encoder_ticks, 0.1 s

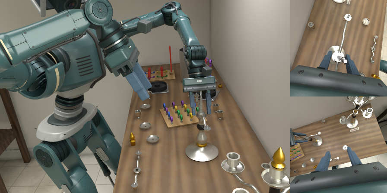R joints 134 65 -107 118 -78 82 37, 433 -254 1183, 41 12 -90, 27 -96 -1, 52. L joints 106 29 -119 96 -72 41 -11, 509 40 975, 17 -43 -88, -93 -36 0, 42. Torso joints 426. Base. Camera 684 -807 1439, -38 83 -41, 92 37 -10
3573,2791,831,3396,1159,2976,2470,52,3252,2380,692,3142,1228,2509,1920,42,426,0,0,2048

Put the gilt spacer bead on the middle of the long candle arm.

3574,2791,831,3397,1159,2976,2471,52,3260,2392,695,3150,1232,2516,1916,42,426,0,0,2048
